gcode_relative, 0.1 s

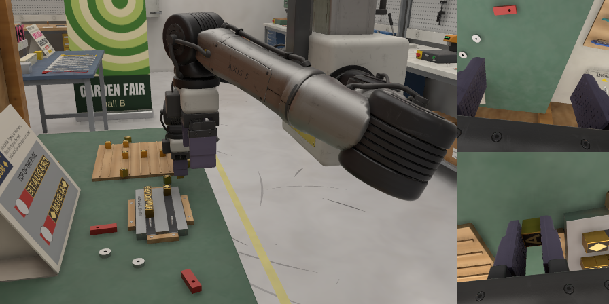R 366 -223 53, 0 0 -100, 1 100 0, 19. L 379 330 310, 0 0 -100, 0 100 0, 94. Base. Camera 464 1016 551, -18 -92 -34, -98 19 0

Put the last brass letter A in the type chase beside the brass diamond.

T1 G91 G1 X4.7 Y10.7 Z5.7 A0.0 B-0.1 C8.8 S10.3
